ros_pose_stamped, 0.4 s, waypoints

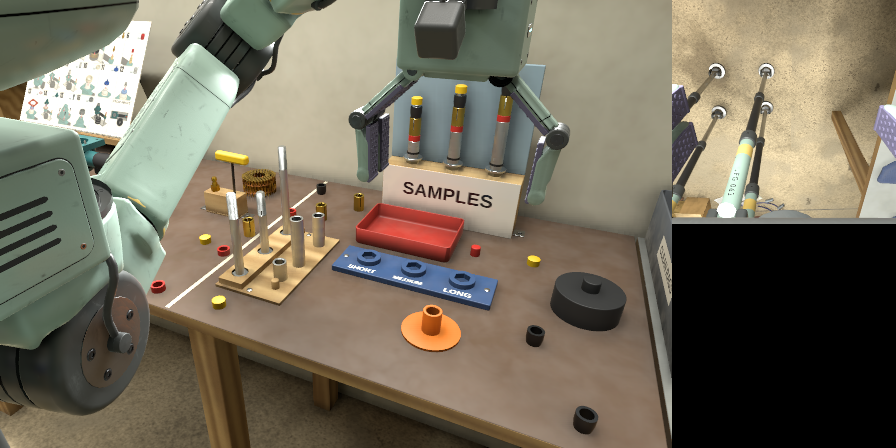R 428 -253 1082, 0 0 -100, 0 -100 0, 120. Base. Camera 66 -329 1236, 79 39 -47, 44 -90 -1
pose: {position: {x: 0.4275, y: -0.2526, z: 1.0820}, orientation: {x: 1.000, y: -0.001, z: 0.000, w: 0.000}}
gripper: {position: 0.1199}
base: {forward: 0.0000, left: 0.0000, turn_left: 0.000}

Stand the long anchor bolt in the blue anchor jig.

pose: {position: {x: 0.4382, y: -0.2422, z: 1.0795}, orientation: {x: 1.000, y: -0.001, z: 0.000, w: 0.000}}
gripper: {position: 0.0799}
